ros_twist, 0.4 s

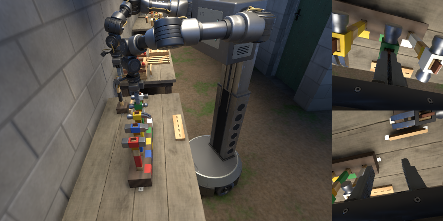R 592 -240 342, 0 0 -100, -33 -94 0, 50. L 564 23 291, -1 0 -100, -34 -94 0, 4. Base. Camera 714 841 818, -29 -75 -59, -92 39 -5

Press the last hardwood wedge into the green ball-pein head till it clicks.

right_twist: {linear: {x: 0.000, y: 0.000, z: 0.000}, angular: {x: 0.00, y: 0.00, z: 0.00}}
right_gripper: {position: 0.050}
left_twist: {linear: {x: -0.001, y: -0.001, z: -0.029}, angular: {x: 0.00, y: 0.00, z: 0.00}}
left_gripper: {position: 0.000}
cmd_vel: {linear: {x: 0.000, y: 0.000}, angular: {z: 0.000}}
